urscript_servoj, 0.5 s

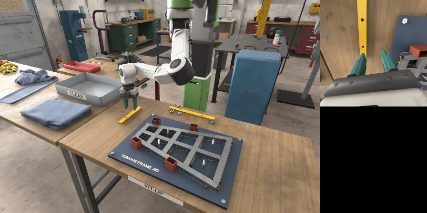R joints -30 73 123 138 126 82 51, 599 -183 102, 0 0 -100, -25 97 0, 46. Torso joints 540. Base. Camera 1353 443 658, -76 -42 -50, -48 87 -1
servoj([-0.5317, 1.2736, 2.1466, 2.4009, 2.1994, 1.4393, 0.8920])
rq_move(132)
set_torso([0.540])
set_base([0.000, 0.000, 0.0000])

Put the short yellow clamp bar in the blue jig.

servoj([-0.3861, 1.2303, 2.1925, 2.3927, 2.2585, 1.4391, 0.9739])
set_base([0.000, 0.000, -0.0003])
